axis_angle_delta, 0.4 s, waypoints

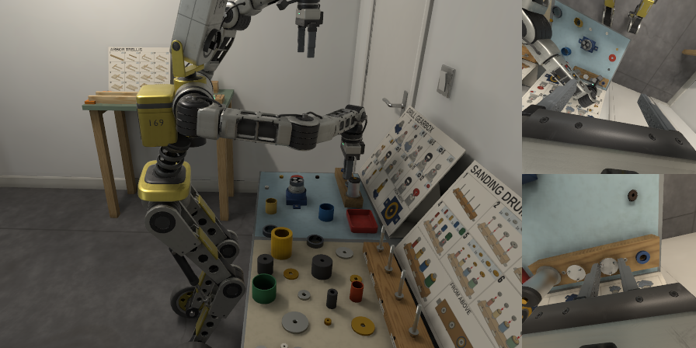R 557 -108 51, 0 0 -100, 19 98 0, 32. L 401 -47 452, 0 0 -100, 0 100 0, 110. Base. Camera 83 -1243 613, 13 89 -43, 99 -15 0

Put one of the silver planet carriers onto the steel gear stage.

right position: 0.0 0.0 1.3; rotation: 0.03 0.71 0.70 0.5; gripper: 2.1
left position: 0.0 0.1 0.0
base: 0.0 0.0 0.0
